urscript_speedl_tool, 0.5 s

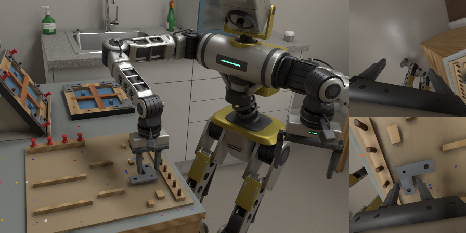R -47 637 913, 0 100 0, -94 0 -35, 45. L 329 467 700, 0 100 0, -96 0 30, 110. Base. Camera 671, 2 45 89, 100 -6 0

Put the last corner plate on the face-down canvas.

speedl(in_tool([-0.001, 0.001, -0.010, 0.00, 0.00, 0.00]), a=5) # right
rq_move(254) # right
speedl(in_tool([0.000, 0.000, 0.000, 0.00, 0.00, 0.00]), a=5) # left
rq_move(0) # left
set_base([0.000, 0.000, 0.000])
